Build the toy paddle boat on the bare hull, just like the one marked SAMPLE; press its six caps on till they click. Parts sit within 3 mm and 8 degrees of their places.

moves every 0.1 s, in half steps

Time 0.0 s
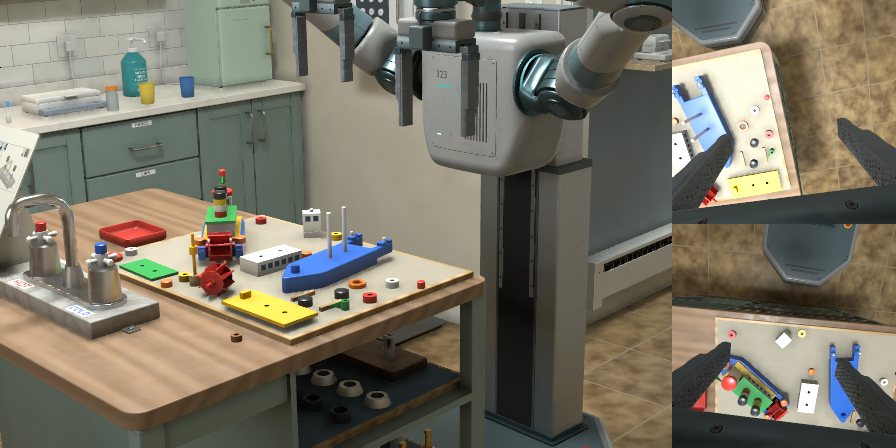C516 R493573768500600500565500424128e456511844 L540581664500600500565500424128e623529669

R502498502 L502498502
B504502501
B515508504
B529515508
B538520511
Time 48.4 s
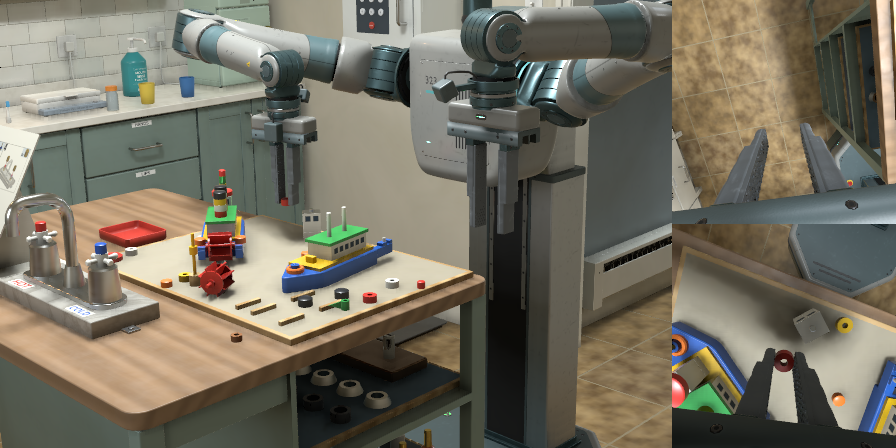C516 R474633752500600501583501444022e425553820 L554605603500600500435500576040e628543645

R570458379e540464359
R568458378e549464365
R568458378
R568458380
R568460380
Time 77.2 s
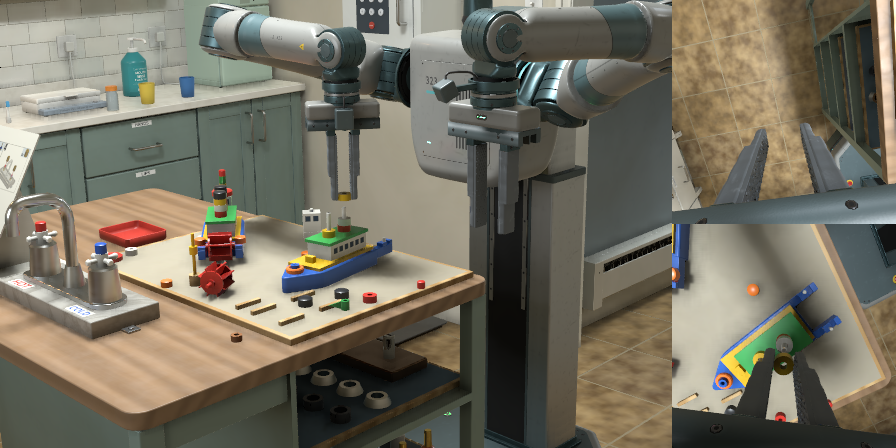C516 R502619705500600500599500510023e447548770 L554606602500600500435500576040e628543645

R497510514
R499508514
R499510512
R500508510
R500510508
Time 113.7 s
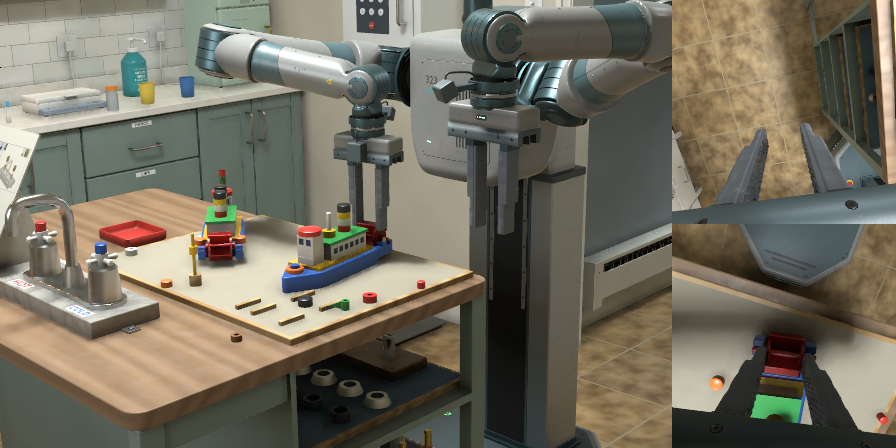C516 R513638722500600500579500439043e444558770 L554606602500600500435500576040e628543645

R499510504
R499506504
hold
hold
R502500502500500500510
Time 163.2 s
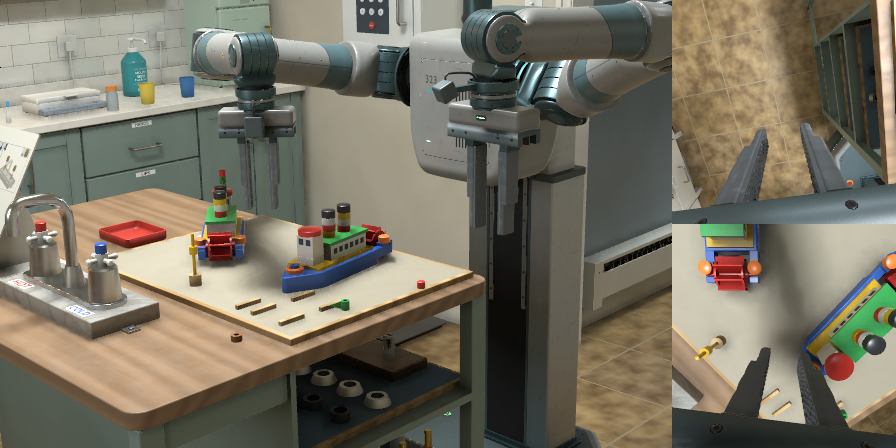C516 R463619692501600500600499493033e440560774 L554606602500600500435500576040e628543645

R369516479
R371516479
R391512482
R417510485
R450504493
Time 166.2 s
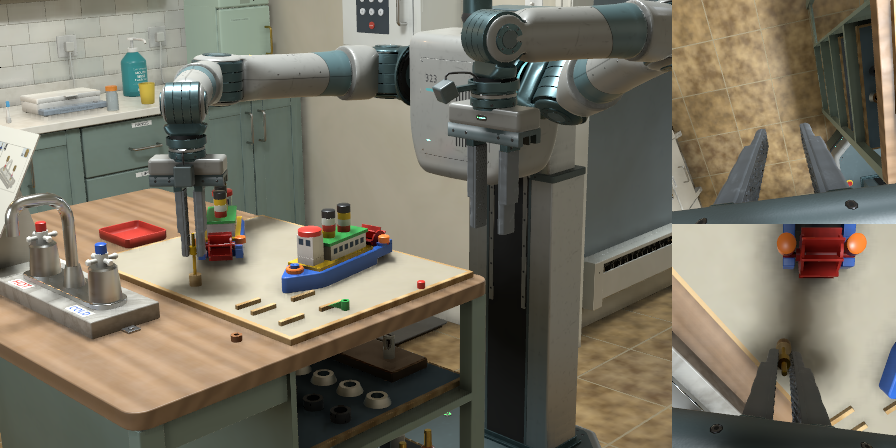C516 R435638686500600500600500493014e440572772 L554606602500600500435500576040e628542645

hold
R501494504
R502472502
R506446501
R525418497
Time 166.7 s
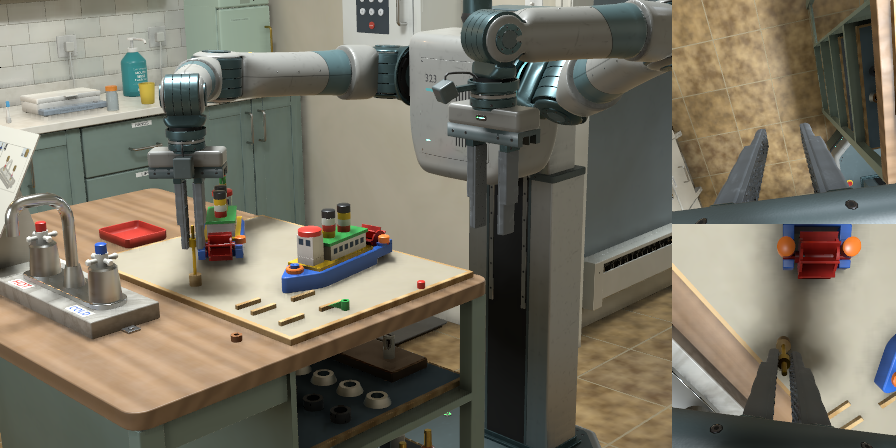C516 R435633686500600500600500493014e440570772 L554606602500600500435500576040e628542645

R553404493
R587412487e529446472
R611428482
R628444480502500500500
R630448480
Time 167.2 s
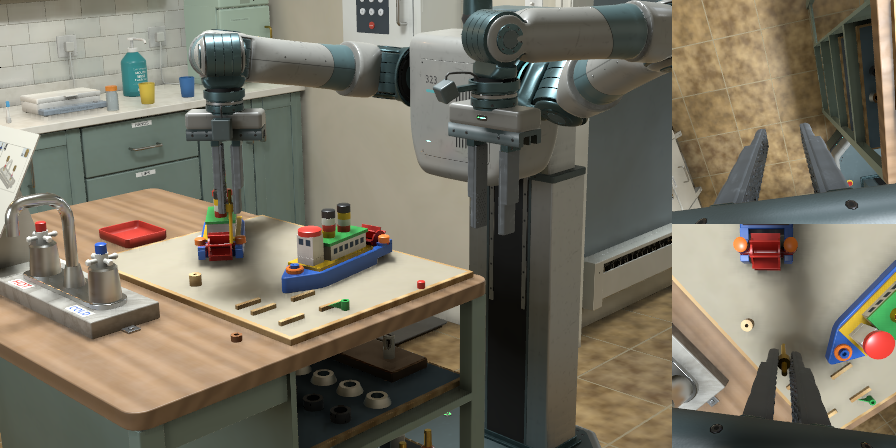C516 R455617682500600500600500493014e445560768 L554606602500600500435500576040e628543645

R632448478
R628456480
R608492483e540492460
R581532487
R546564496
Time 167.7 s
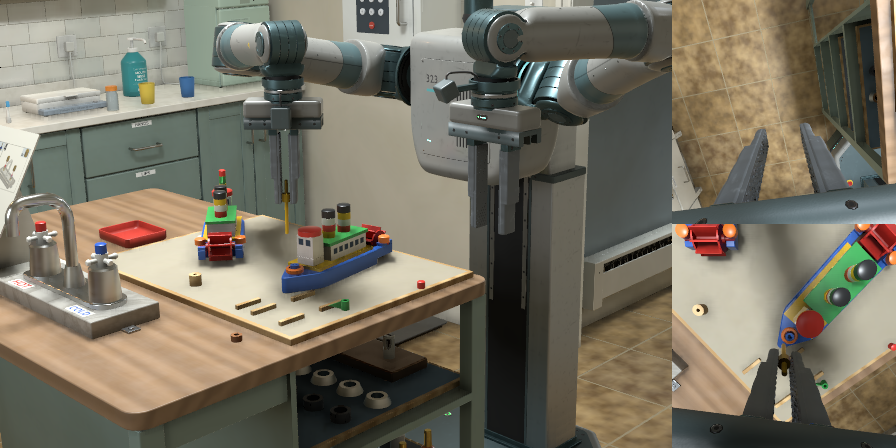C516 R478615678499600500600501493014e453556759 L554606602500600500435500576040e628543645

R520568500
R505548503
hold
hold
hold
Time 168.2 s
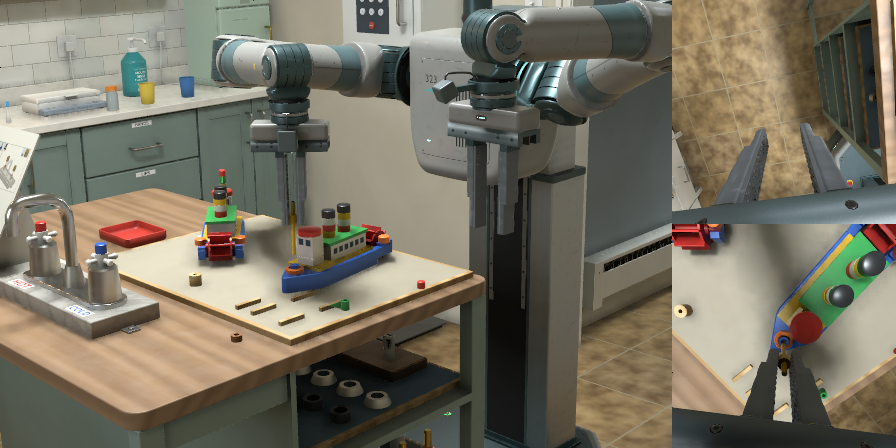C516 R480623678500600500600500493014e452561758 L554606602500600500435500576040e628543645

hold
hold
R499502504
R499508504
R499512504
R499512506
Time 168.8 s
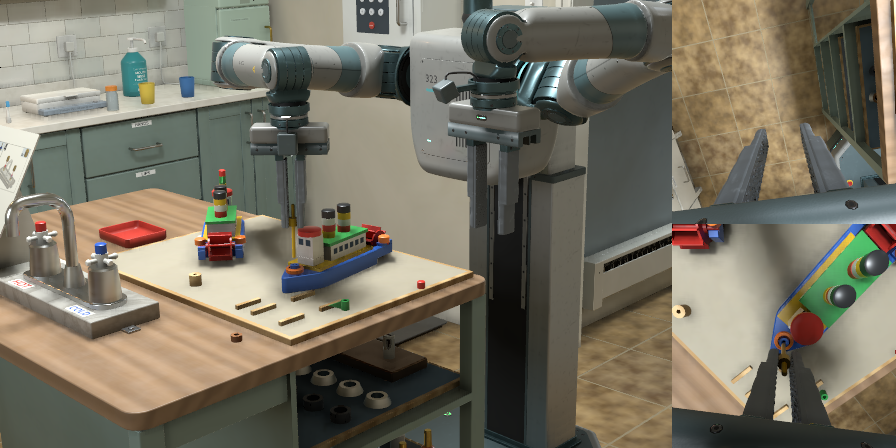C516 R480624678500600500600500493014e452562758 L554606602500600500435500576040e628543645

R501512506
R501512506
R501512504
R500512502
R500512502
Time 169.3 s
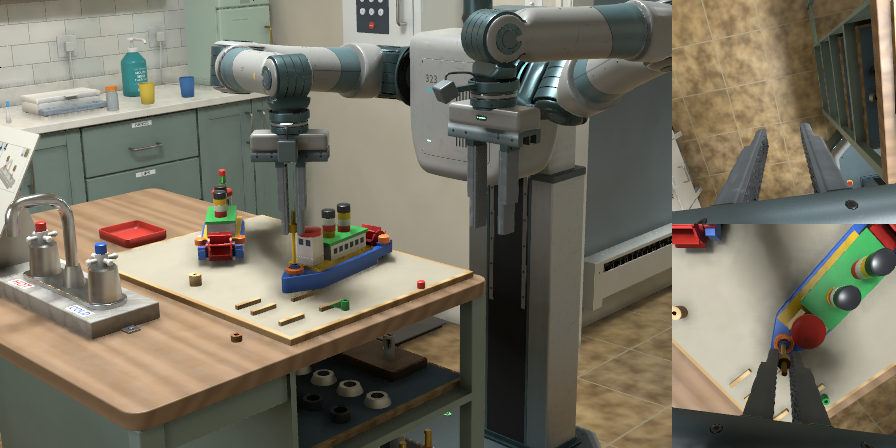C516 R479627678500600500600500493014e451564759 L554606602500600500435500576040e628543645

R502512502
R501512504
R501514504
R499512504
R499508504
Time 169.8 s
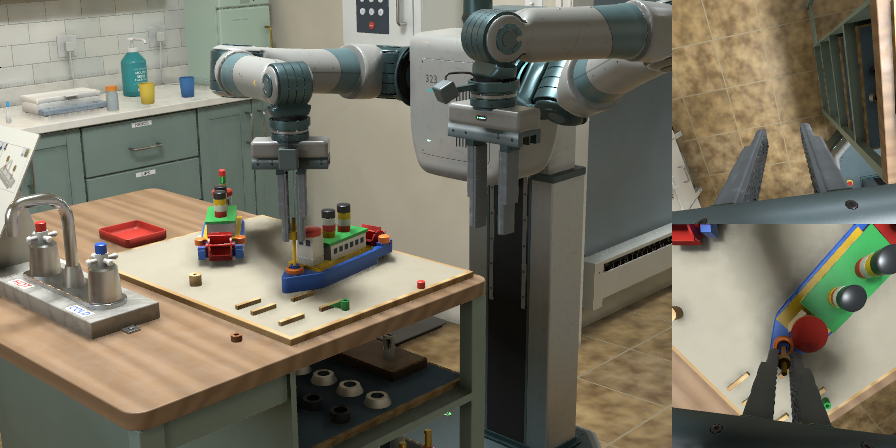C516 R480630678500600500600500493014e451566759 L554606602500600500435500576040e628543645

hold
hold
hold
R500498502500500500504 L481510520500512500485
L461526538500524500500
L432546565500540500500
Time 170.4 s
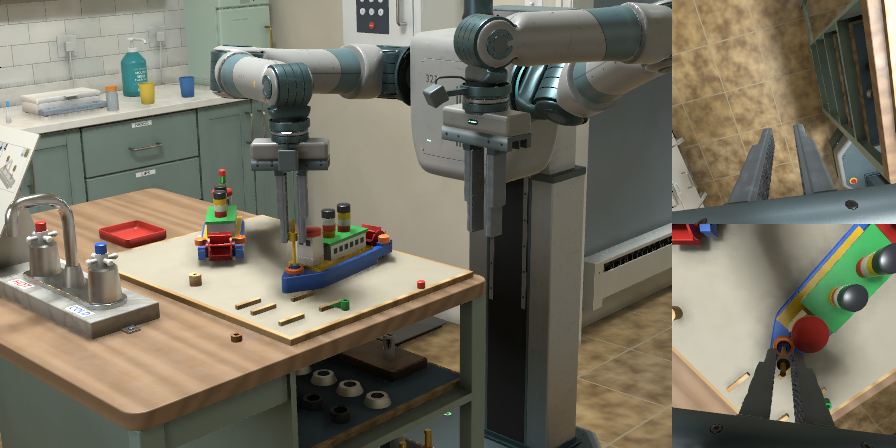C516 R480631678500600500600500493018e451567759 L552607605500600500439500579025e627543645

R501494504 L415560579500550500500
R501472504e505480497 L404568591500558500500e435512489
R503442507 L401572595500560500500e425512489
R504412519 L400570596500560502500e418514490
R513400544 L401570595502560502500e412522490
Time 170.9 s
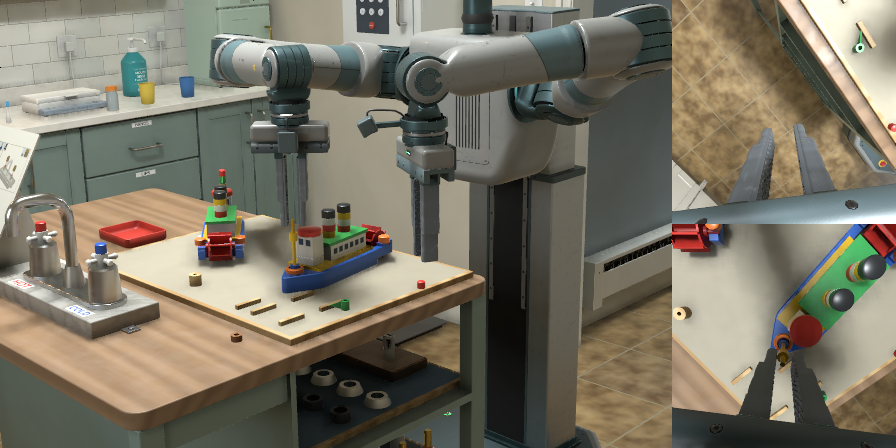C516 R480623679500600500600500493018e452561759 L532622622501600499475501597025e614545643

R521416581 L399570594502562502500e405526493
R530444613 L399572594502562502500e398526498
R533468635 L398570596500562502500
R537478644 L401568595500558502500
R539482646 L416558580500550502500
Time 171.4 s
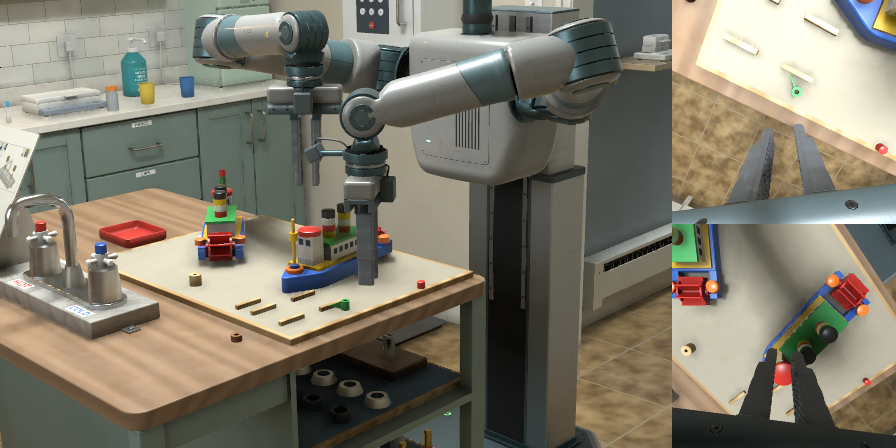C516 R486611704499600499600501493018e442553773 L509639644500600500524500597025e594550643

R539482646 L437546562500538500500
R539482644e460482579 L463526537502524502500
R539482644e466478576 L483512519
R541482647
R540482642502500498500
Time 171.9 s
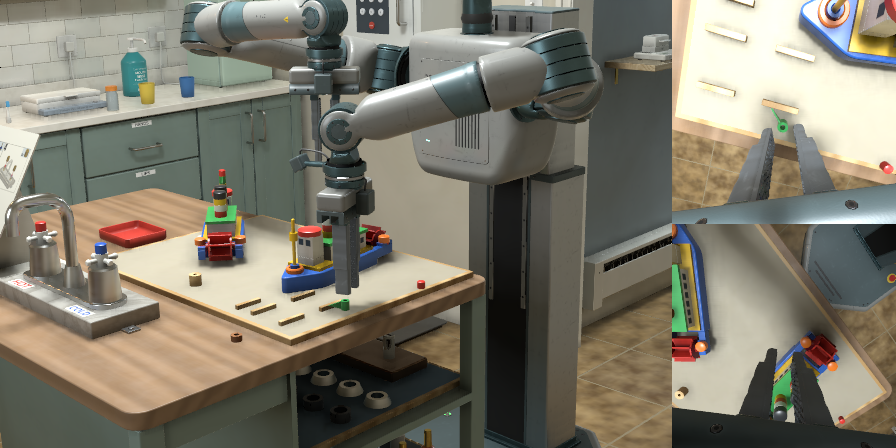C516 R495607734499600499600501493018e434548790 L502644650500600500538500593025e585553644

R532486622
R524488594
R515494559
hold
hold
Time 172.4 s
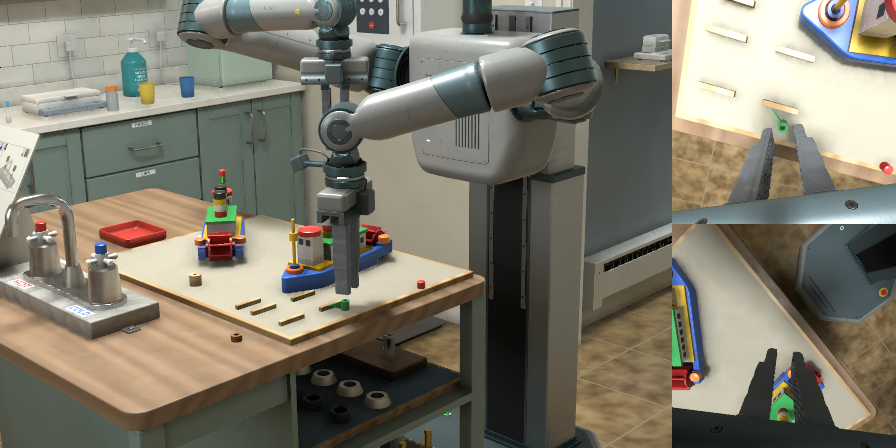C516 R499605749499600499600501493018e432545800 L502644650499600500537500593025e585554644

hold
hold
L502514502498498500500
L502532502498496500500
L502544500
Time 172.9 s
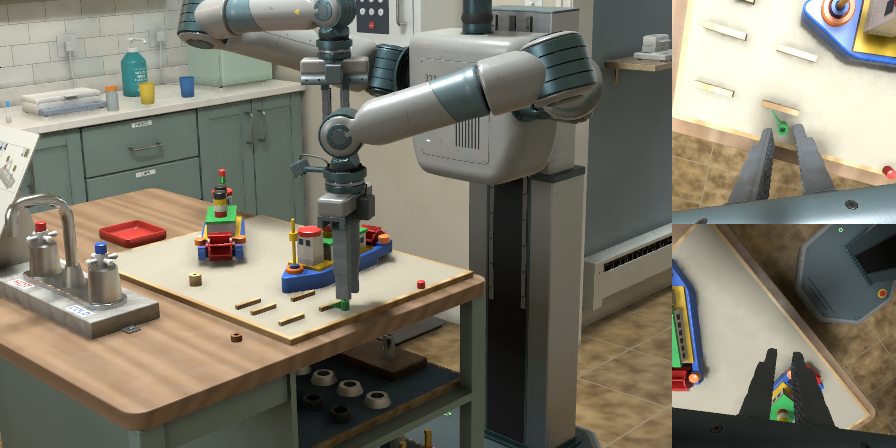C516 R499605749500600500600500493018e432545800 L502647650500600500536500593025e584554644

L500540500500496500500
L500524500500498500500
hold
hold
hold
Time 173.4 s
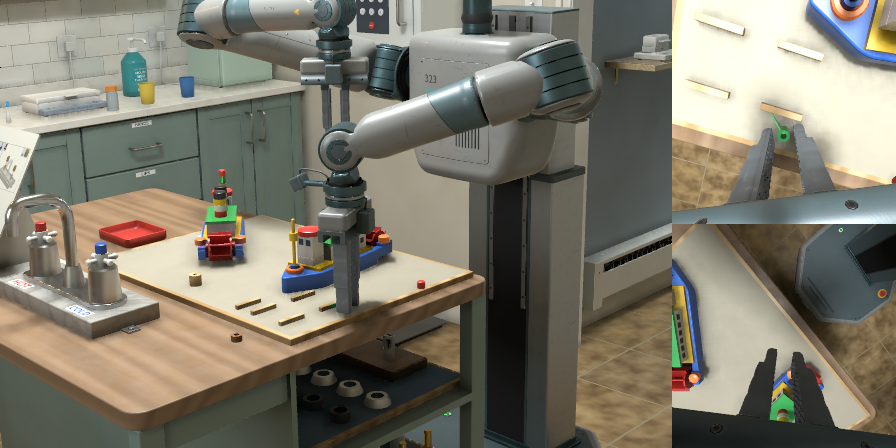C516 R499605749500600500600500493018e432545800 L502652650500600500535500594025e583558643

R502498502 L502498502500500500497
hold
L502498502500500500497
hold
L502496502500500500497
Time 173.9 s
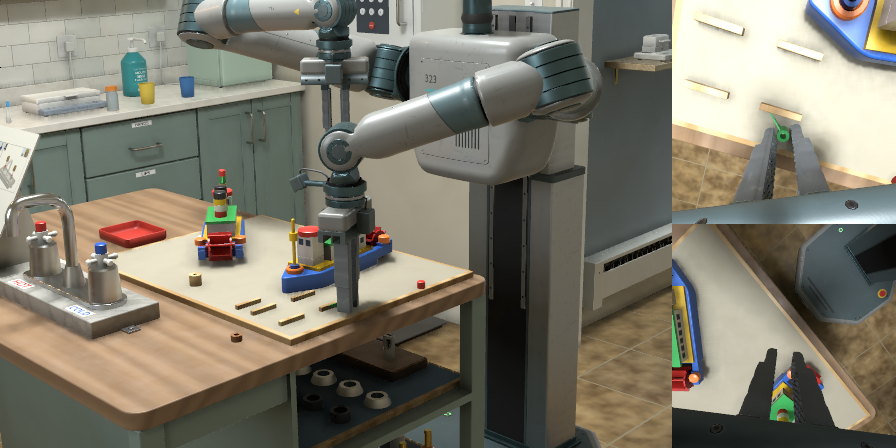C516 R499605749500600500600500493018e432545800 L502652650500600500535500594016e583558643

hold
L500498502500500500497
hold
L500498502500500500497
hold
L502494502
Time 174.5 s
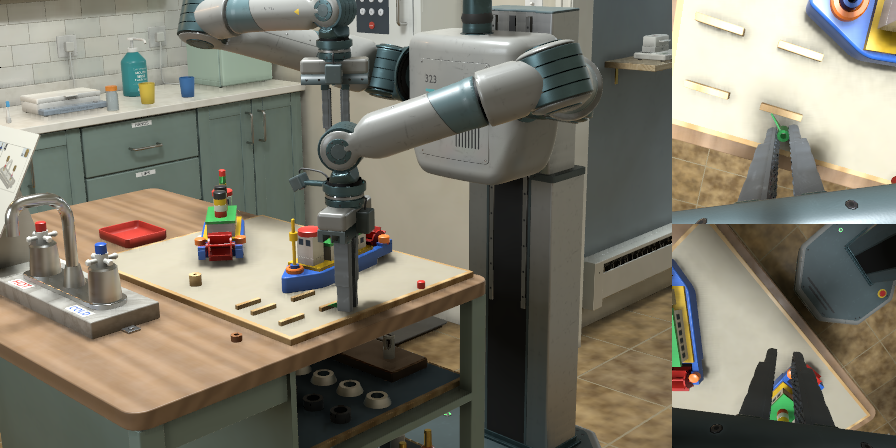C516 R499605749500600500600500493018e432545800 L502651650500600500535500594013e583558643

L502472502500502500500
L499448506500508500500e496472507
L491432514500530500500
L482434525500552500500
L475440531500568500500
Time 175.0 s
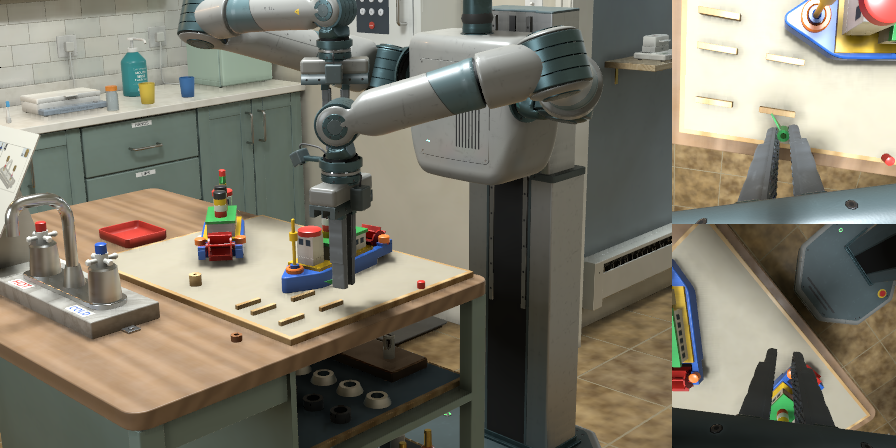C516 R499605749500600500600500493018e432545800 L500641652500600500552500585013e583553644

L472448535500576500500
L470452534500578500500
L472454535500578500500
L472454535500578500500e466488515
L472454535500578500500e466488515
